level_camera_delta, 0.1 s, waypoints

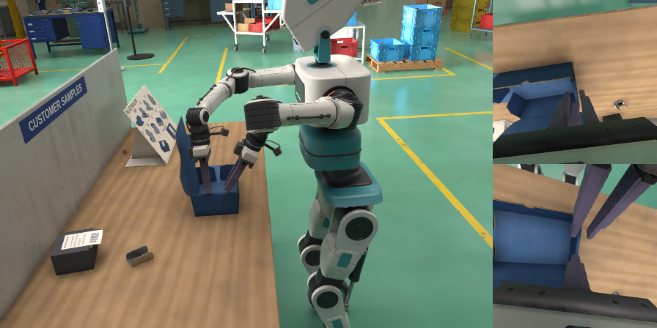R -178 720 1311, 5 98 -18, 2 -18 -98, 0. L -105 705 1309, -53 85 -2, 3 0 -100, 24. Base. Camera 820, -3 43 90, 100 6 0

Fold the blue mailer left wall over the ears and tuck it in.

R500508501501500501501 L499501500500500500476 B500500500
